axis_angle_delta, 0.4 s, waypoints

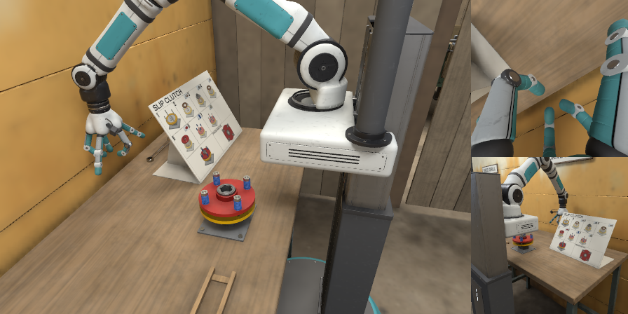R 652 137 132, 0 0 -100, 100 1 0, 34, tips 0 -25 133, 113 -37 129, 15 20 133, -15 20 133, -113 -37 129. Base. Camera 28 795 591, 27 -81 -51, -95 -29 -4

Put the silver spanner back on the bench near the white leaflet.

position: -0.8 4.3 1.7; rotation: 0.78 0.59 0.19 0.2; gripper: 3.4; thumb: 0.0 0.0 0.0; index: 0.0 0.0 0.0; middle: 0.0 0.0 -0.1; ring: 0.0 -0.1 0.0; little: 0.0 0.0 -0.1
base: 0.0 0.0 0.0
